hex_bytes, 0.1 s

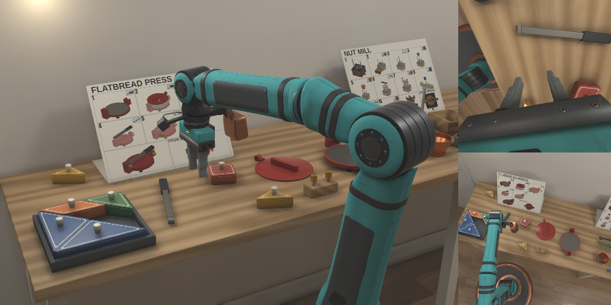R -90 605 1330, -1 100 0, -50 0 87, 46. Base. Camera 1593, -1 39 92, 100 2 0

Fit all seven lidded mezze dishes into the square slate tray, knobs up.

6E777F8017F98057C194D800800800
